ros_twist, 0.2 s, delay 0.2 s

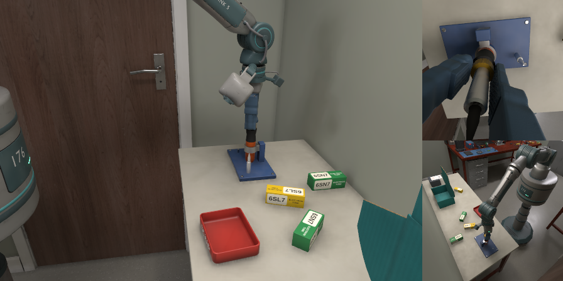R 741 121 142, -1 0 -100, -47 -88 0, 26. Camera 422 -656 478, 22 88 -42, 97 -25 -1

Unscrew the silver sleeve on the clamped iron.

twist: {linear: {x: 0.002, y: -0.001, z: 0.000}, angular: {x: 0.00, y: 0.00, z: 0.16}}
gripper: {position: 0.001}
